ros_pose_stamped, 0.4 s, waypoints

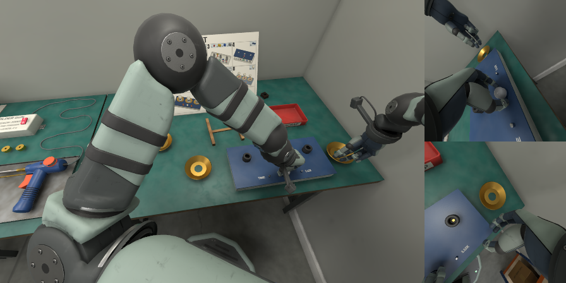R 515 -240 101, -30 47 -83, 43 -71 -56, 26, tips 12 20 104, 20 59 105, 6 58 105, -8 34 55. L 434 -108 46, 0 -1 -100, -71 71 0, 19, tips 13 -18 104, 13 -61 105, 5 -37 55, -8 -35 49. Base. Head 22 54. Camera 122 26 546, 54 22 -81, 37 -93 0
right_pose: {position: {x: 0.5152, y: -0.2400, z: 0.1005}, orientation: {x: -0.921, y: -0.259, z: 0.086, w: 0.279}}
right_gripper: {position: 0.0261}
right_thumb: {thumb_x: 0.0121, thumb_y: 0.0200, thumb_z: 0.1039}
right_index: {index_x: 0.0200, index_y: 0.0589, index_z: 0.1051}
right_middle: {middle_x: 0.0056, middle_y: 0.0584, middle_z: 0.1049}
right_ring: {ring_x: -0.0084, ring_y: 0.0341, ring_z: 0.0555}
left_pose: {position: {x: 0.4343, y: -0.1079, z: 0.0457}, orientation: {x: 0.382, y: -0.924, z: 0.002, w: 0.001}}
left_gripper: {position: 0.0190}
left_thumb: {thumb_x: 0.0132, thumb_y: -0.0175, thumb_z: 0.1045}
left_index: {index_x: 0.0128, index_y: -0.0609, index_z: 0.1052}
left_middle: {middle_x: 0.0053, middle_y: -0.0374, middle_z: 0.0553}
left_ring: {ring_x: -0.0081, ring_y: -0.0351, ring_z: 0.0491}
base: {forward: 0.0000, left: 0.0000, turn_left: 0.000}
head: {pan: 0.384, tilt: 0.944}

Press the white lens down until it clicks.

right_pose: {position: {x: 0.5152, y: -0.2402, z: 0.1005}, orientation: {x: -0.921, y: -0.259, z: 0.086, w: 0.279}}
right_gripper: {position: 0.0263}
right_thumb: {thumb_x: 0.0122, thumb_y: 0.0198, thumb_z: 0.1040}
right_index: {index_x: 0.0202, index_y: 0.0597, index_z: 0.1052}
right_ring: {ring_x: -0.0084, ring_y: 0.0341, ring_z: 0.0556}
left_pose: {position: {x: 0.4346, y: -0.1078, z: 0.0526}, orientation: {x: 0.382, y: -0.924, z: 0.002, w: 0.001}}
left_gripper: {position: 0.0192}
left_thumb: {thumb_x: 0.0134, thumb_y: -0.0178, thumb_z: 0.1045}
left_index: {index_x: 0.0128, index_y: -0.0615, index_z: 0.1052}
left_middle: {middle_x: 0.0053, middle_y: -0.0366, middle_z: 0.0623}
left_ring: {ring_x: -0.0081, ring_y: -0.0343, ring_z: 0.0551}
base: {forward: -0.0006, left: -0.0002, turn_left: 0.000}
head: {pan: 0.376, tilt: 0.941}
